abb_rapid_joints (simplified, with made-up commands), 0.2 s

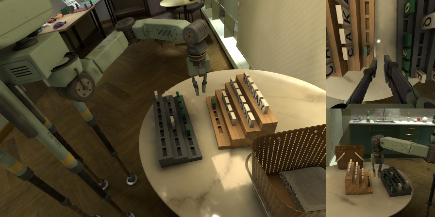R joints -60 100 85 107 79 91 44, 703 49 872, 1 0 -100, -100 3 -1, 17. Torso joints 618. Base. Camera 596 -577 1346, -9 75 -65, 98 -6 -19
MoveAbsJ [-60.4,100.2,85.4,107.1,79.2,91.0,44.5], v10, fine, tool0;
g_MoveTo 17.3;
Set_torso [617.7];
Set_base [0.0,0.0,0.0];

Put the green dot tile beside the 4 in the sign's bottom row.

MoveAbsJ [-67.2,101.0,81.9,114.2,76.6,92.7,41.6], v300, fine, tool0;
